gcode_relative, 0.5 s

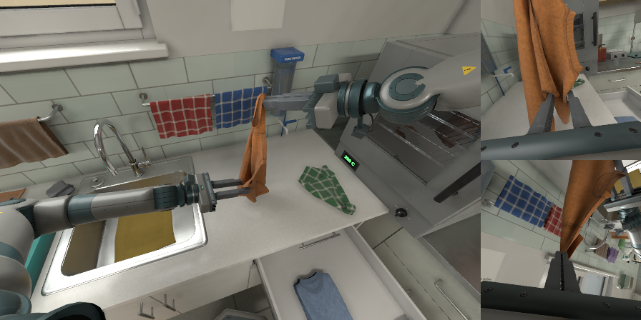R 573 -1 1400, 48 81 -35, -88 45 -17, 2. L 534 53 1095, 44 -87 -21, -89 -45 0, 30. Base. Head 8 45. Camera 136 12 1628, 70 10 -71, 14 -99 0

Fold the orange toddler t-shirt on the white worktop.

T1 G91 G1 X0.0 Y0.0 Z0.0 A0.0 B0.0 C0.0 S5.3
T2 G91 G1 X-8.8 Y-2.1 Z0.1 A0.0 B0.0 C0.0 S18.1
